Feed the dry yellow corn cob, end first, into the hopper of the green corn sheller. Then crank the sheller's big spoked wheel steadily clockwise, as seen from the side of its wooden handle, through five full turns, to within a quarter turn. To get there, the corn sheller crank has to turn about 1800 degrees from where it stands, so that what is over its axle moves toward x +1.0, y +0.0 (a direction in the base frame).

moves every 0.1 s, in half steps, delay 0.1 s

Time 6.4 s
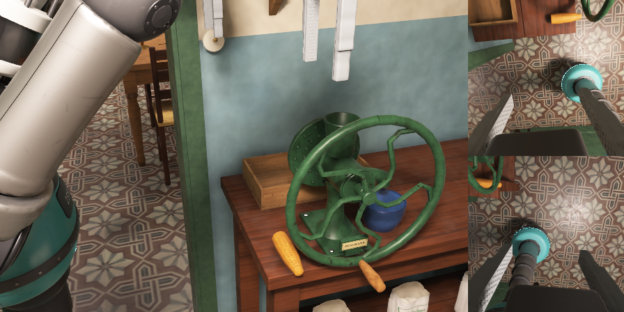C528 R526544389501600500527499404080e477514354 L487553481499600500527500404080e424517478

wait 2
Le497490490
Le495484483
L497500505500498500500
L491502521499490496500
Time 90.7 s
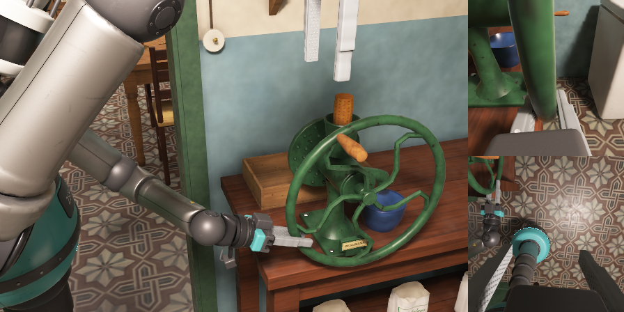C528 R527544389501600500527500404080e477514354 L533657447588539528531498405022e428626471

L484378496501502510500e526462532
L496366499501502510500e540458524
L509362504501502510500e552454517
L525372508501502510500e562452508
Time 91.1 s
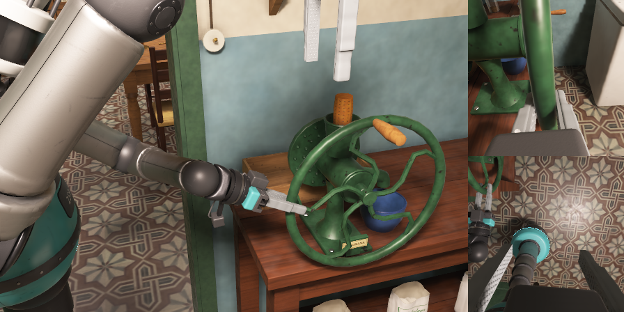C528 R527544389501600500527499404080e477514354 L530633446584549525529500404020e433618478

L536384511503502510500e568448500
L552388515502502508500e573444492
L563396518500500508500e573442486
L576406520500502508500e568438483
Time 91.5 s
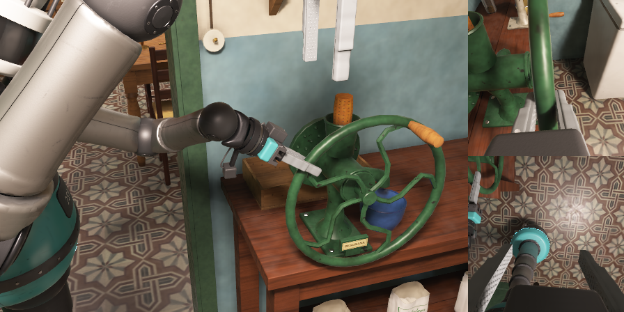C528 R526544389501600500526499404080e477514354 L538613448578558523527502404020e446608478

L590430525500502506500e564436478
L594430526500502506500
L599442527498504509500
L601456526499504504500
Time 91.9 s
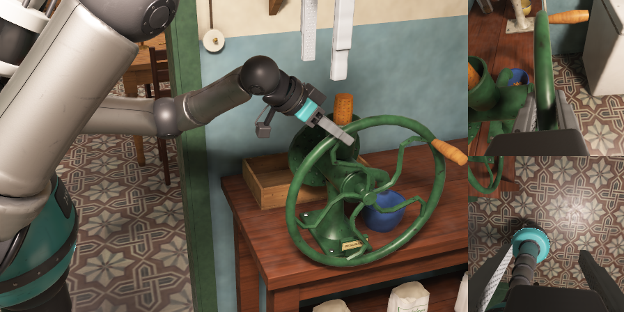C528 R526544389501600500526499404080e477515354 L553601452574564522527502404020e460595473

L592472524499502502500
L571482518500502500500
L554488514501502498500
L534492509
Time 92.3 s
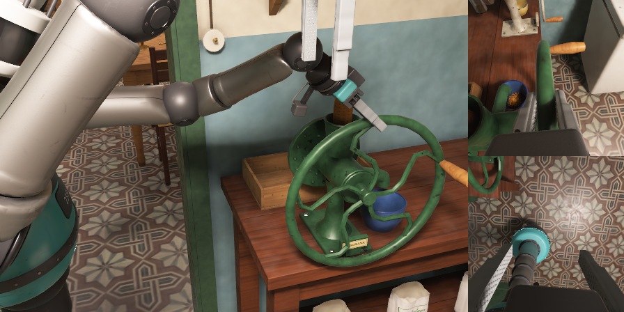C528 R526544389501600500527499404080e477515354 L570596457569569519525502403020e470583464

L520492505501500496500
hold
L513494503
L518510503501500496526
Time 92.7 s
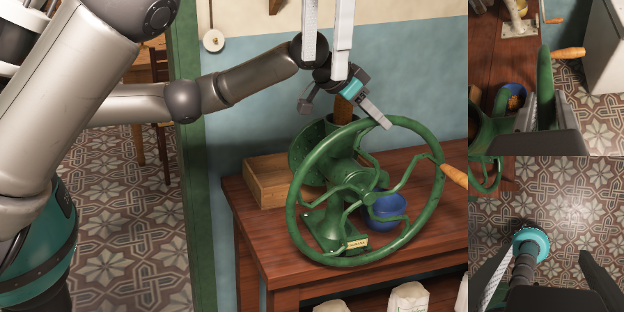C528 R526544389501600500526499404080e477515354 L572596457569570519525502403020e472581462

L513510503
L496514499502500499500
L467502493503500497500
L445506488503500495500
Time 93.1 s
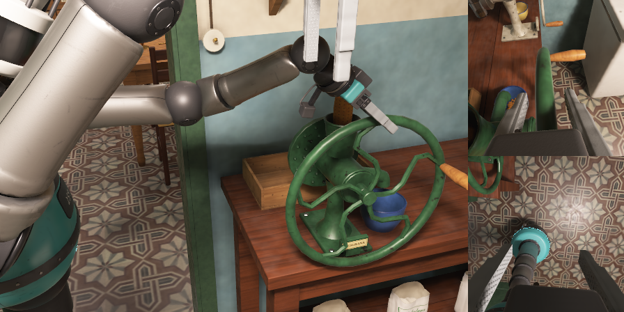C528 R526544389501600500527499404080e477515354 L573596457571568520525502403046e471582462

L427514483502498491500
L413524478504498491500e447554550
L406538476506498490500e441556548
L408550476503496489500
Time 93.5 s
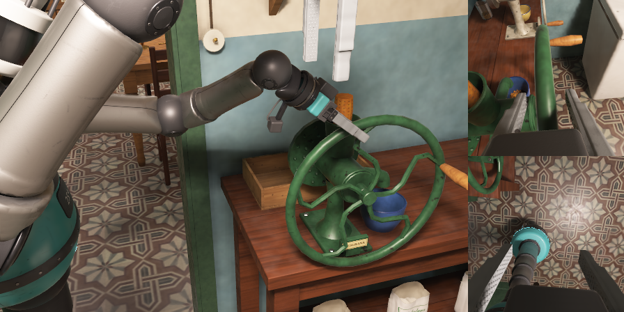C528 R526544389501600500527500404080e477514354 L556600453575562522526503403046e463592471

L417566477503496489500
L426574481503498489500
L436584485503498489500
L444590486503498487500
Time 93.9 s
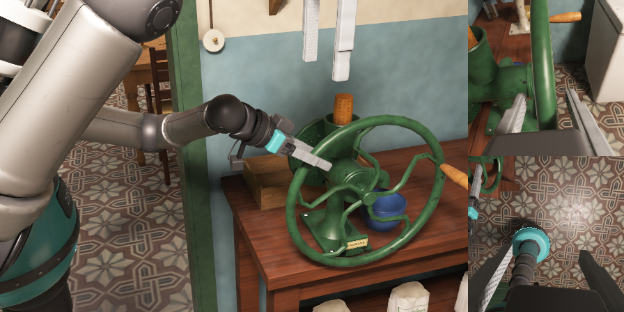C528 R526544389501600500527500404080e477515354 L539613449580554524528502404046e449605478

L458596489503496487500e435548504
L471600492503496487500e441544498
L486604495502498485500e447542490
L498606501502498485500
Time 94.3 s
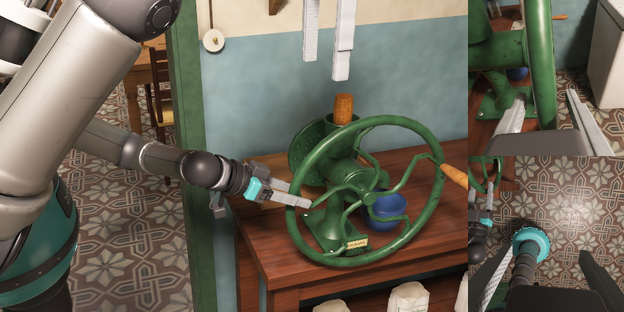C528 R526544389501600500526500404080e477514354 L530634446585546527530501405046e435616479

L512602505502498485500
L524600506502500483500
L536594509500500484500
L542586511500500485490e515524458
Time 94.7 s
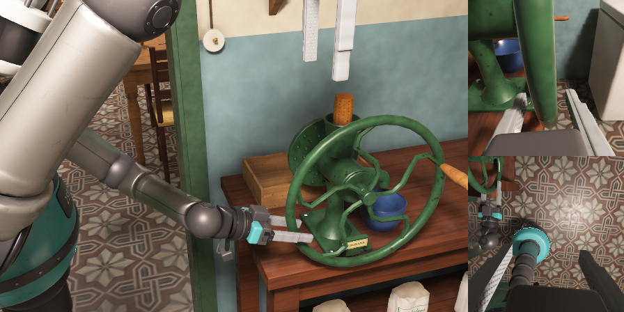C528 R526544389501600500526499404080e477514354 L534657447589535528531498405046e428625473

L542566511501502487500
L538544510501502489500
L521522507
L507506502
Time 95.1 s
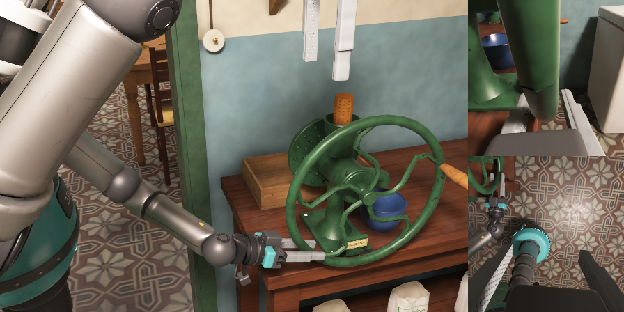C528 R526544389501600500526499404080e477515354 L541669449592527527530496405036e431629464

hold
L500498500500500500464
hold
hold
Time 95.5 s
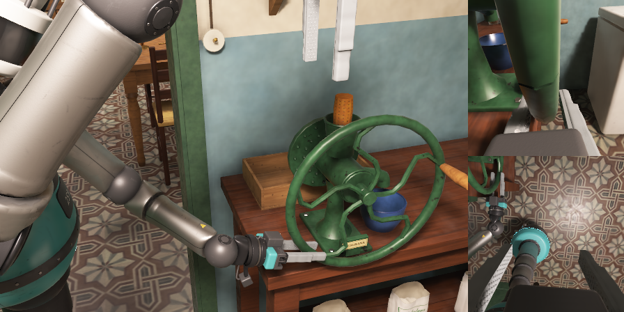C528 R526544389501600500527499404080e477515354 L542670449592527527530495405027e432630464

hold
L498498501
L489490499499500502500
L478476496500498506500
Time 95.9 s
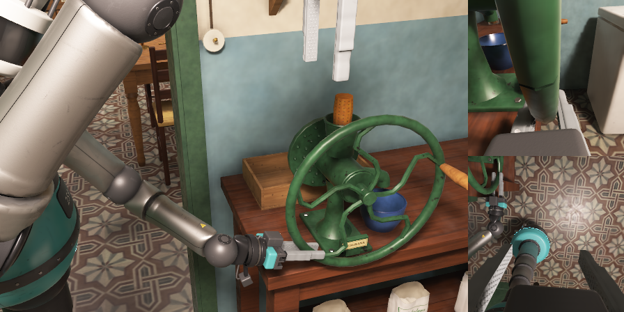C528 R527544389501600500527500404080e477515354 L542670449592527527529495404021e432630464

L464452491500498508500
L454430490500498508500
L453412488501498510500e485476542
L458398489501498512500e497468542
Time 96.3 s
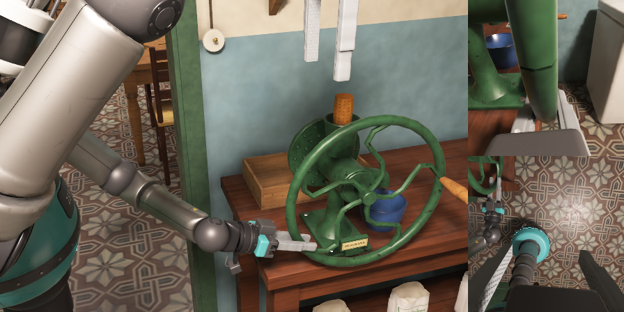C528 R527544389501600500527500404080e477515354 L536661447590535527530497405021e428628469

L467386493501500512500e510466537
L478382496499500513500e524464529
L493378498501500512500e541462520
L507376502501500512500e554458514
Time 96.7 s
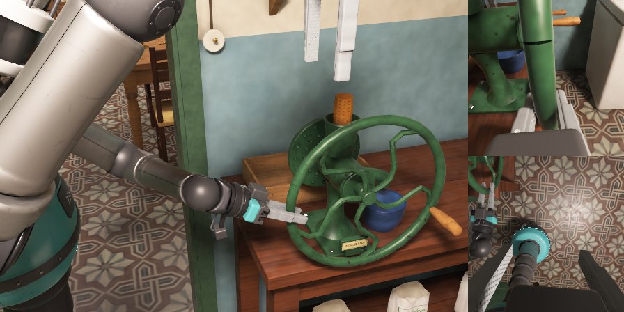C528 R527544389501600500527499404080e477514354 L531641446585546526529500404021e430620477

L522378506501500510500e564452507
L536382509501500510500
L549392513501502510500
L563398516498502509500
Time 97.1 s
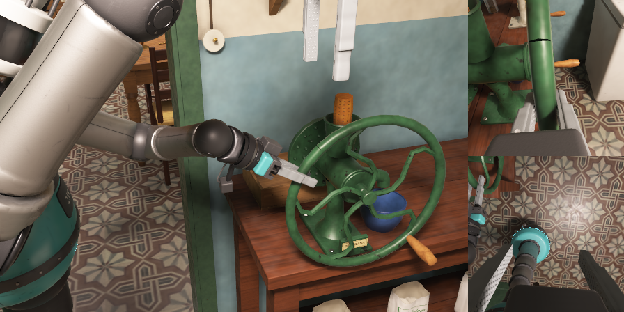C528 R526544389501600500527499404080e477514354 L536619448580555524528502404021e442611479

L569402518498502509500
L581412521498502509500
L592428524498502507500
L596446525498502507500
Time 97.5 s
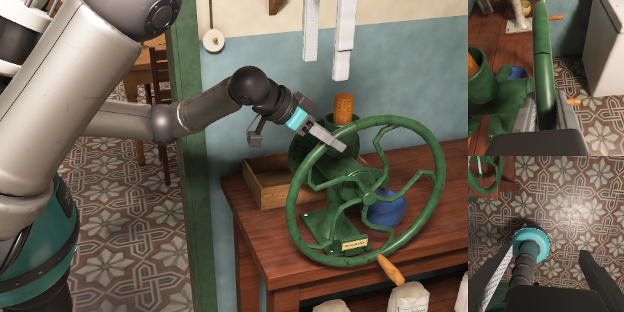C528 R526544389501600500526499404080e477514354 L549604451575562522526502403021e457599475

L597462527498500507500
L597484527501502502500
L574486521502502499500
L541492512501502502500
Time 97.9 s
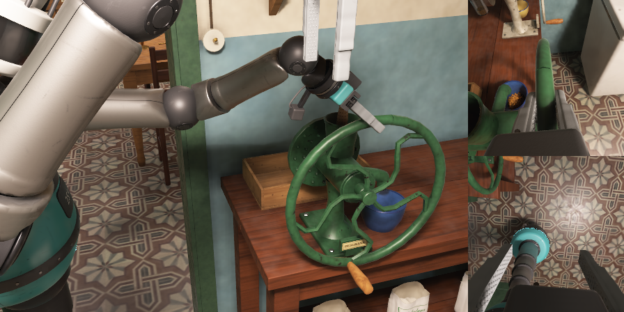C528 R527544389501600500526499404080e477514354 L571597457571568519526501403020e469586465

L518492505
hold
hold
hold
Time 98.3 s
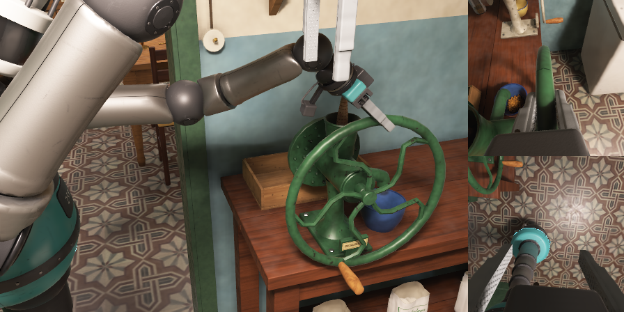C528 R527544389501600500526499404080e477514354 L574597458569570519525501403020e472581461

L500500500503500495526
L491500498
L467510493501500498500e479524531
L447512488503500495500
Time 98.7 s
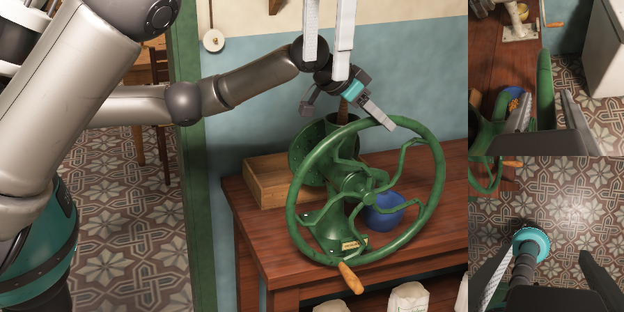C528 R526544389501600500527500404080e477514354 L573596457571567520525502403038e471582462

L424518482504500493500
L411526477504498491500
L406540476504496491500
L409552478504498491500
